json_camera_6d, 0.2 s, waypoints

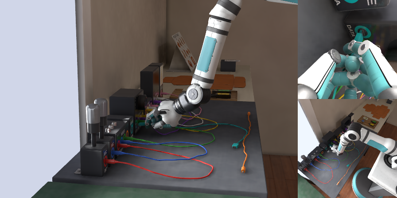R 5 105 1790, -69 48 54, 26 -53 81, 16, tips 0 17 120, 6 -7 144, 2 10 144, 17 -13 99, 23 8 77. Base. Camera 519, 0 -98 -21
{"arm": {"position": [0.005, 0.105, 1.790], "rotation": [-0.678, -0.696, -0.237, 0.264, -0.531, 0.805], "gripper": 0.016, "thumb": [0.000, 0.017, 0.120], "index": [0.006, -0.007, 0.144], "middle": [0.002, 0.010, 0.144], "ring": [0.017, -0.013, 0.099], "little": [0.023, 0.008, 0.077]}, "base": [0.000, 0.000, 0.000]}

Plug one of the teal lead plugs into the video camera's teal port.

{"arm": {"position": [0.005, 0.104, 1.792], "rotation": [-0.676, -0.684, -0.276, 0.273, -0.580, 0.768], "gripper": 0.023, "thumb": [0.000, 0.028, 0.101], "index": [0.007, -0.007, 0.144], "middle": [0.002, 0.010, 0.144], "ring": [0.012, -0.017, 0.093], "little": [0.020, 0.007, 0.094]}, "base": [0.000, 0.000, 0.000]}
